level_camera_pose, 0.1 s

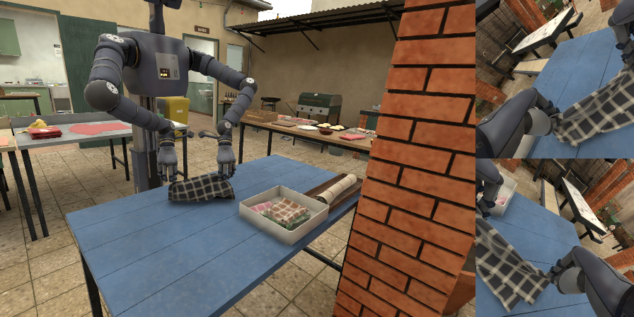R -249 411 908, 1 100 -4, 30 -4 -95, 0, tips 15 47 123, 22 53 126, 5 46 124, -13 47 121, -28 49 109. L -50 412 950, 0 100 -4, -13 4 99, 0, tips 16 -42 125, 23 -54 127, 5 -50 124, -13 -47 122, -28 -49 109. Base. Camera 529, 1 32 95, 100 -4 0
R438603477501600496530496405000t500500500i500500500m500500500r500500500l500500500 L487603488500600496487504599000t500500500i500500500m500500500r500500500l500500500 B500500500

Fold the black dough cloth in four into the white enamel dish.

R439606472502600496530495405000t506534479i497475487m499491494 L489606483501600496487504599000t505459475i495527486m500510495l500499500
